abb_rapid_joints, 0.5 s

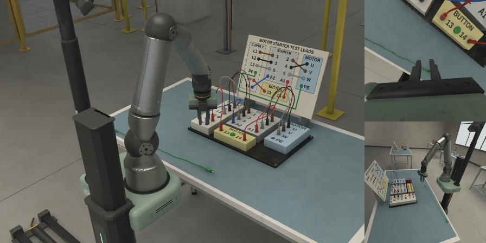R joints 25 12 35 131 -8 35 -25, 412 59 1004, 7 6 -100, 65 -76 0, 20. Torso joints 565. Base. Camera -710 -1002 1888, 60 63 -49, 70 -71 -7
MoveAbsJ [25.3,12.3,35.5,131.0,-8.0,34.9,-24.6], vmax, fine, tool0;
g_MoveTo 19.6;
Set_torso [564.9];
Set_base [0.0,0.0,0.0];

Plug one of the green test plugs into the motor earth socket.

MoveAbsJ [20.9,13.5,34.6,132.3,-20.3,45.3,-28.7], vmax, fine, tool0;
Set_base [0.0,0.1,0.0];
